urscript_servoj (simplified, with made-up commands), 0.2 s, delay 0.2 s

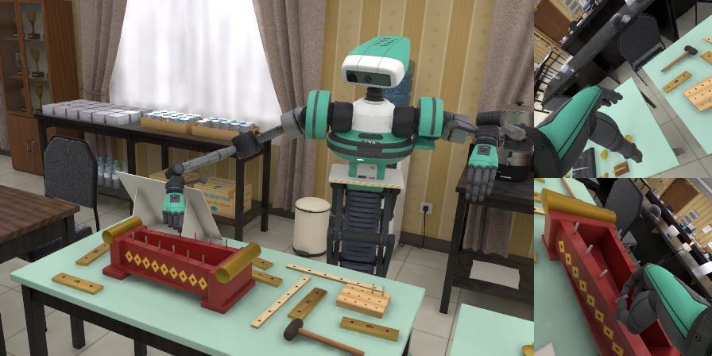R joints 1 62 11 59 100 -60 -66, 415 -624 153, 9 3 -100, 93 35 9, 0, tips 18 36 106, 19 53 107, 6 45 65, -10 42 57, -22 41 52. L joints 43 82 -22 123 80 -74 24, 437 300 414, -1 0 -100, -97 24 1, 96, tips 15 12 123, 21 -106 124, 4 -106 125, -13 -107 122, -28 -104 102. Torso joints 324. Base. Camera 1902 -36 867, -94 -18 -30, -20 98 4
right: servoj([0.0124, 1.0827, 0.2000, 1.0220, 1.7422, -1.0554, -1.1561])
right: rq_move(255)
right: set_thumb([0.018, 0.036, 0.106])
right: set_index([0.019, 0.053, 0.107])
right: set_middle([0.006, 0.045, 0.065])
right: set_ring([-0.010, 0.042, 0.057])
right: set_little([-0.022, 0.041, 0.052])
left: servoj([0.7472, 1.4369, -0.3890, 2.1547, 1.4009, -1.2997, 0.4141])
left: rq_move(0)
left: set_thumb([0.015, 0.012, 0.123])
left: set_index([0.021, -0.106, 0.124])
left: set_middle([0.004, -0.106, 0.125])
left: set_ring([-0.013, -0.107, 0.122])
left: set_little([-0.028, -0.104, 0.102])
set_torso([0.324])
set_base([0.000, 0.000, 0.0000])

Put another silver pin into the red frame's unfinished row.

right: servoj([0.0364, 1.0660, 0.1830, 0.9949, 1.7354, -1.0516, -1.1793])
right: rq_move(254)
right: set_thumb([0.018, 0.038, 0.105])
right: set_index([0.020, 0.050, 0.106])
right: set_middle([0.006, 0.044, 0.065])
right: set_little([-0.021, 0.041, 0.053])
set_base([0.000, 0.000, -0.0001])
